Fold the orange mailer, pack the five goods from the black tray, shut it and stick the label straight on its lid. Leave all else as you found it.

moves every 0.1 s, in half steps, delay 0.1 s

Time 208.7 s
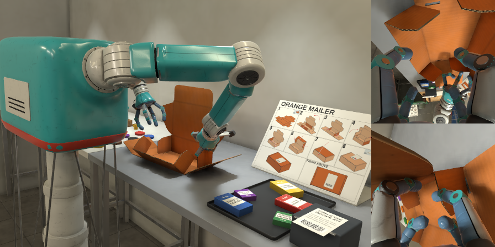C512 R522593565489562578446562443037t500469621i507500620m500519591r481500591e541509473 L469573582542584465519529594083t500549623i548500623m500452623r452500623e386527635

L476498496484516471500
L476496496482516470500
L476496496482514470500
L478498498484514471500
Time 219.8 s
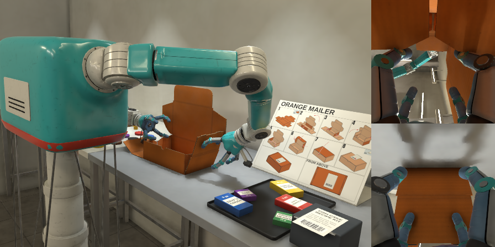C512 R531593543443563553419445480100t500443623i557500623m500557623r444500623e541512463 L477583597573509432541573554084t500549623i549500623m500452623r452500623e368566619

R461496537506500505500
R461502537506500505500 Li516500498
R463508535504500504500
R465512533505498506500e498522526 Lt500505500
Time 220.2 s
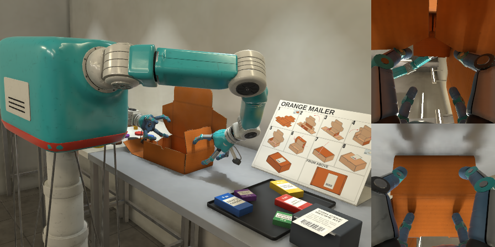C512 R523592551441558556421443478100t500443623i557500623m500557623r444500623e541515466 L477583597573509432541573554083t500548623i549500623m500452623r452500623e368566620

R469514529505498506500e498528526
R478512518504500504500e498520518
Re499508508
Lt500506500
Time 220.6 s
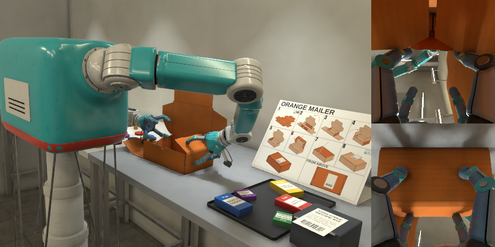C512 R517595557439553558424440475100t500443623i557500623m500557623r442500623e541519471 L477583597573509432542573554083t500548623i549500624m500452623r452500623e368567620

Rr501500500 Li515500497
hold
Re499514488
Re498530478
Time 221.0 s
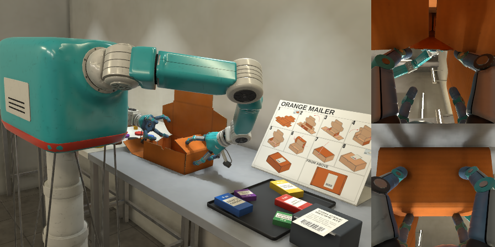C512 R517595557439553558424440475101t500443623i557500623m500557623r442500623e541519471 L477583597573509432542573554083t500549623i549500624m500452623r452500623e368567620

Rm500499501r502500500e498534480
Re496534478
Re494538477 Li515500496
Re492540479
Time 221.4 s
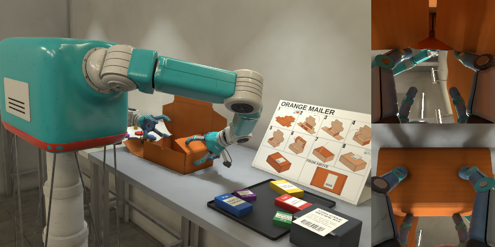C512 R517595557439553558424440475101t500443623i557500623m500558623r442500623e540526466 L477583597573509432542573554083t500549623i549500624m500452623r452500623e368567620

Rm500498500r502500501e491540483
Re490542481
Re487544483
Rr503500500e485544485
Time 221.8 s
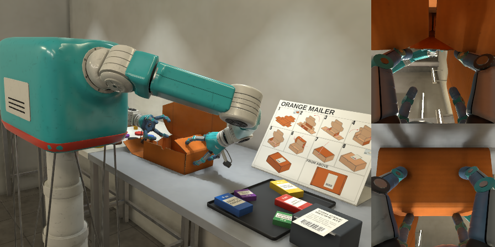C512 R517595557439553558424440475101t500443623i557500623m500557623r443500623e538534461 L477583597573509432542573554083t500549623i548500623m500452623r452500623e368567620

R500498502m500498500e483546486
R500500502498498498500t500503500i497500500m500496500r504500500e483546490 Li516500498
R498502502491498489500t500512500i489500500m500488500r511500500e492522501
R497506506483500483500i489500500m500488500r513500500
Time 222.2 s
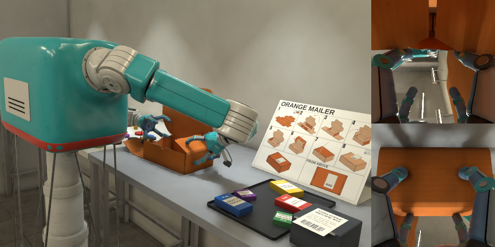C512 R517595557439555557423441475098t500445623i555500623m500556623r443500623e535544458 L477583597573509432542573554084t500549623i548500623m500452623r452500623e368567620

R497506506480500478500t500509500i489500500m500488500r513500500 Lt500505499
R496508504480500478500t500505500i488500500m500488500r513500500
R496508504482500480500i488500500m500488500r513500500
R496508504483500483500t500504500i492500500m500501500r499500500
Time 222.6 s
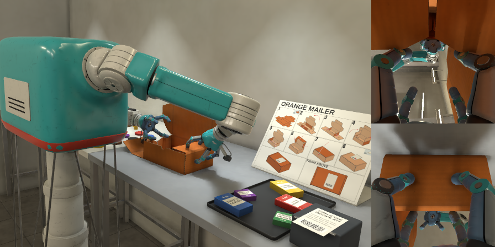C512 R516597557448571549415450483077t500456623i543500623m500547623r454500623e537539462 L477583597573509432542573554083t500549623i549500623m500452623r452500623e368567619

R496508504485500485500t500508500i502500500m500503500r497500500
R496506504487500487500t500512500
R496506502487500487500t500512500
R498508502487500487500t500504499i489500498m500489499r511500499
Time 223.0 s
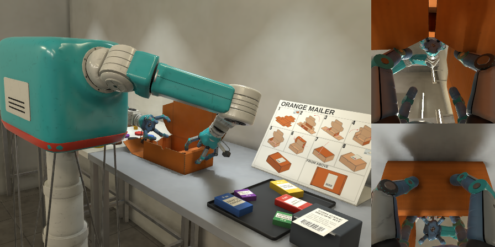C512 R516598558457580541410458488071t500464624i542500624m500548623r452500623e538534466 L477583597573509432542573554083t500548623i549500623m500452623r452500623e368567619

R496508502487498487500i487500498m500487499r513500499 Lt500506500
R496506502487498489500t500502499i485500498m500484499r516501499
R498506500487500489500t500505499i490500499m499489499r511501499
R500506500489500489500m499494500r506501500 Li515500498
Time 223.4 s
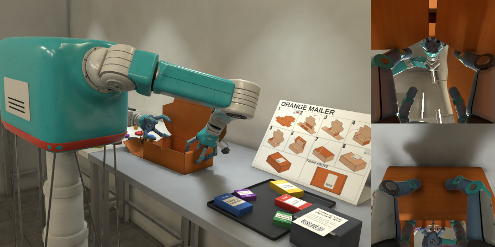C512 R516600558465588533407466491058t500467623i532500622m500539623r462500623e539531471 L477583597573509432542573554084t500549623i549500623m500452623r452500623e368567620

R500504502495500486500t500504499r503501500
R502504502502500480500m500496500r504500500
R504506502504502476500i495500498m500495499r505500499
R504506502506502476500t500507499i490500498m500490498r509500498 Lt500505500
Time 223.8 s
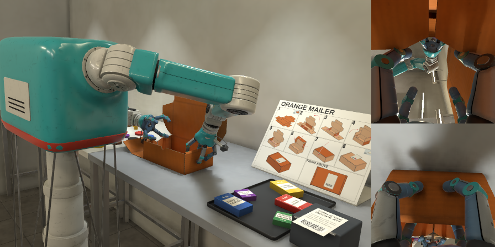C512 R517601558476592531403477492051t500471622i528500622m500536623r466500622e539529473 L477583597573509432542573554084t500549623i549500624m500452623r452500623e368567620

R504506502506502476500t500508499i490500498m500488498r510500498
R506506505506502474500t500508498i489500497m500487497r510500498
R503506506506504474500t500508498i488500496m500487497r510500497
R504508504504504474500t500508498i487500496m500488497r510500497 Lt500504499
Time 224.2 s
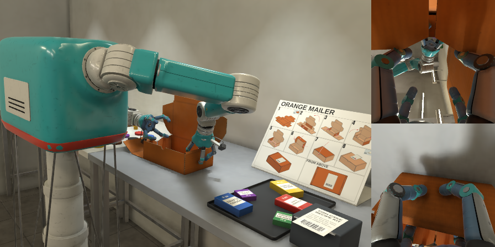C512 R518603558494594535400496493034t500479620i521500621m500527621r476500620e539528474 L477583597573509432542573554084t500549623i549500624m500452623r452500623e368567620

R500508504501506470500t500507498i487500495m500489497r509500497 Li514500498
R498510504499508468500t500506498i487500495m500490497r509500498
R499512506501510466500t500503499i491500497m500493498r505500499
R503516510503510466500t500500501i495500499m500499500r499500501
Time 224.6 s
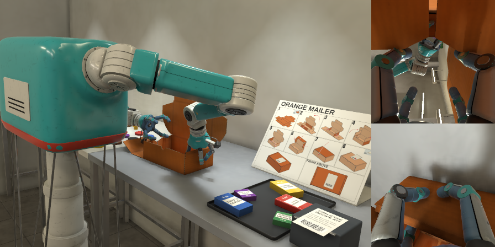C512 R519604559517592535402519498024t500484620i517500620m500522620r481500619e539530477 L477583597573509432542573554084t500549623i549500624m500452623r452500623e368567619

R503520510504508474500t500498501i499500500m501502501r495500502 Li514500497
R503522506501506484500t500496501i501499501m501505502r493499502
R502516504501504492500t500496501i503499501m501505502r494499502 Lt500504500
Ri503500501 Li514500497
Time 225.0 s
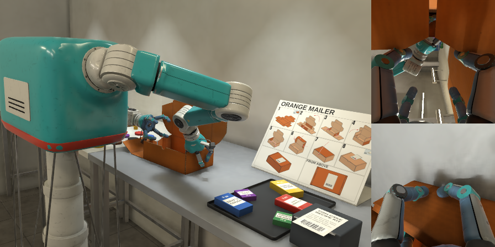C512 R520606560533587536406535503031t500481621i517500620m500526621r476500621e536535482 L477583597573509432542573554083t500549623i549500623m500452623r452500623e368567619

Rt500492502i512500503m500502502r497500502
Ri510500503
Ri507500502
Rt500502500i497500500m500500501r503500500
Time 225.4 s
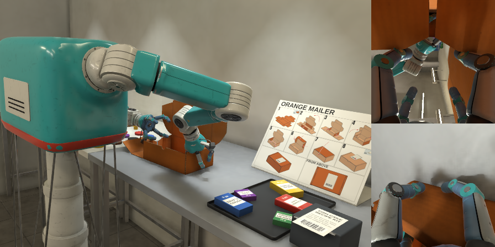C512 R520606560533587537406534503042t500474623i527500623m500529623r473500623e536535482 L477583597573509432542573554083t500549623i548500623m500452623r452500623e368567619

R500508500498502496500t500510500i494500500m500501500r511500500
R502508500499504494500m500500499
R502508500497504494500t500504500i495500500m500500499r502500500
R502510498496506496500t500502500i494500500r498500499
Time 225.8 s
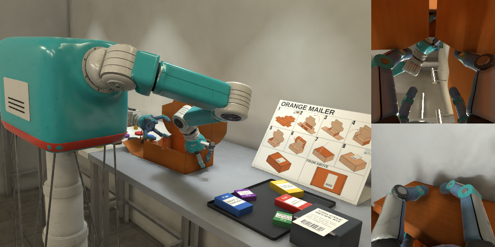C512 R520606560534587536407535503034t500482623i522500623m500529623r478500624e536535482 L477583597573509432542573554083t500549623i548500623m500452623r452500623e368567619

R502510498497506494500t500506498i490500496m500489497r513500495 Lt500504500
R502510498497506494500t500517491i475500485m500473488r530500484 Li515500498
Rt500526481i465500471m500460474r543500468
R502510498497506494500t500524481i468500472m500465475r540500466
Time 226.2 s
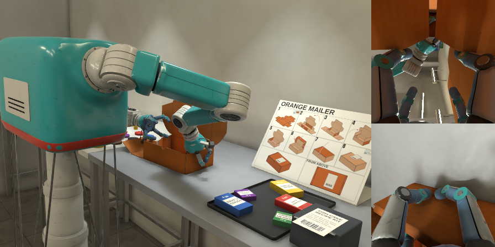C512 R521607560536587533407537504015t500489620i511500619m500517619r484500622e536535483 L477583597573509432542573554084t500549623i548500623m500452623r452500623e368567619

R500510498t500518487i474500479m500479487r531500476
R502512498t500517488i475500480m500477485
R502514498499506494500t500516488 Li514500498
R502516496t500516489i476500481m500478486r530500477
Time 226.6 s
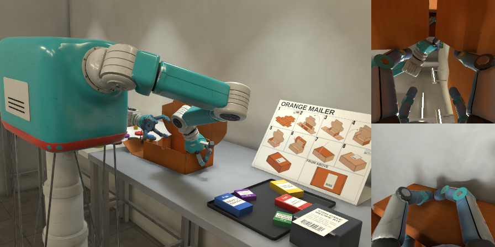C512 R521607560537587532407538504011t500490619i511500619m500515618r486500621e536535484 L477583597573509432542573554084t500549623i549500623m500452623r452500623e368567619

R502518496497506494500
hold
Rt500515489i476500482m500479486r530500478
hold
L494516497
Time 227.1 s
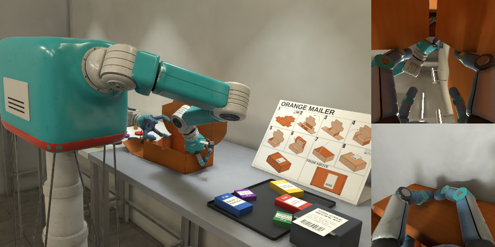C512 R521607560537587532408538504011t500490619i511500619m500515618r486500621e536535484 L477583597573509432542573554084t500549623i549500623m500452623r452500623e368567619

L494500497
R502518498 L494480497
Re495506514 L492464499t500501500
R500518498 L489456509t500498500i499500500
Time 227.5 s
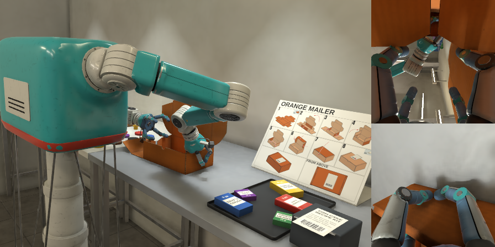C512 R521607560537587532408538504011t500490619i511500619m500515618r486500621e536535484 L476582597573509432541573554087t500552623i557500623m500452623r452500623e367566620

L468468527500500498500t500497500i490500501
L444480543502498496500t500497500i488500501e447484513
L429490554504498496500e435484510
L429492556505498494500e438492501
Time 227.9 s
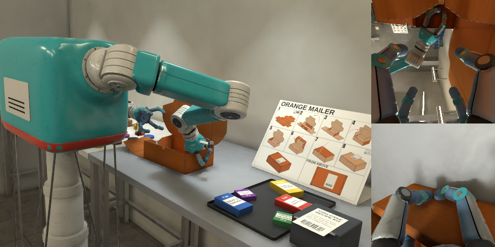C512 R521607560538587531408538504012t500490619i511500619m500515618r486500621e536534485 L469575602573509433542572555084t500550623i553500623m500452623r452500623e360562623

L453496538e460502495
hold
L500498502
hold
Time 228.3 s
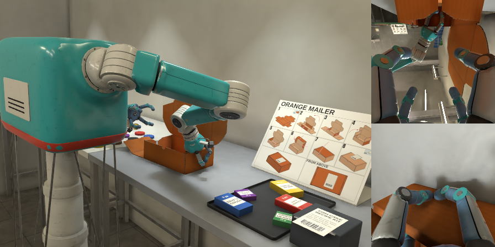C512 R521607560538587531408538504012t500490619i511500619m500515618r486500621e536534485 L459574610574509434543570557084t500549623i549500623m500452623r452500623e351561623

hold
hold
L502500502
L504502502
hold
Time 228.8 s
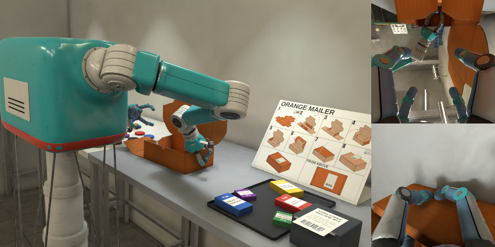C512 R521607560538587531408538504012t500490619i511500619m500515618r486500621e536534485 L459574610574509433543570557084t500549623i549500623m500452623r452500623e351562623

hold
L500498502
hold
Lt500497501i498500501m500501500r501500501
Lt500481504i493500504m500506503r506500503
Lt500462503i482500507m500517507r516500507
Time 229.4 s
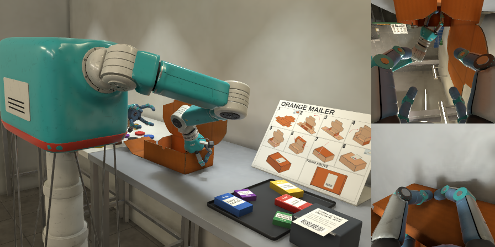C512 R521607560538587531408538504012t500490619i511500619m500515618r486500621e536534485 L459574610574509433543570557082t500547624i549500623m500452623r452500623e351562623

Lt500446495i476500507m500523507r526500507
Lt500446485i476500504m500523504r528500503
Lr517500501
Lt500479486m500509500r507500500
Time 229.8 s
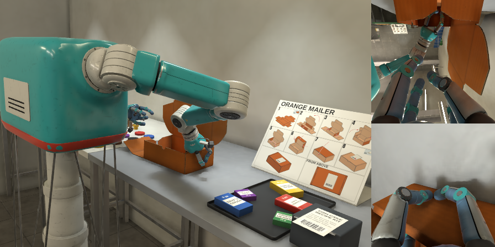C512 R521607560538587531408538504012t500490619i511500619m500515618r486500621e536534485 L459574610574509433543570557003t500489620i527500631m500473631r476500631e351562623

Lt500494495i493500499m500506499r504500500
Lt500503502i493500494m500509494r507500494
Lt500511507i493500482m500511481r507500481
Lt500513507i498500468m500505467r501500467
